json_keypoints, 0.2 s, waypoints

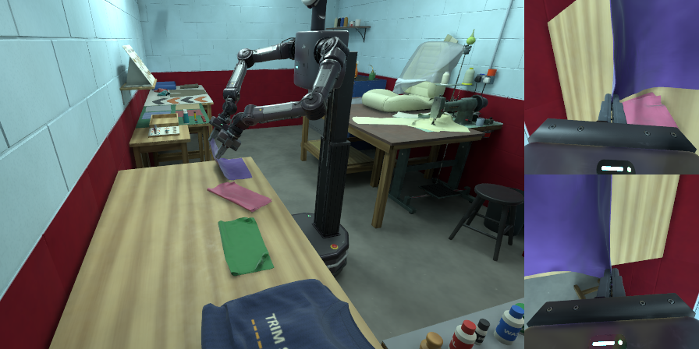R 614 -123 945, 58 10 -81, 80 14 59, 2. L 614 141 944, 57 -10 -81, -80 14 -58, 2. Base. Camera 788 1480 1463, -26 -87 -42, -96 29 0
{"right": {"points": [544.5, -134.7, 1042.6, 605.1, -124.8, 938.9, 622.6, -121.8, 951.8]}, "left": {"points": [545.6, 153.6, 1041.6, 605.7, 142.8, 937.7, 623.2, 139.7, 950.5]}, "base": [0.0, 0.0, 0.000]}

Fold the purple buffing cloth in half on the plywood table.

{"right": {"points": [539.3, -136.4, 1039.1, 600.6, -126.4, 935.9, 616.6, -123.6, 947.6]}, "left": {"points": [541.0, 150.5, 1039.0, 601.2, 140.3, 935.2, 617.3, 137.4, 946.7]}, "base": [0.1, 0.0, 0.000]}
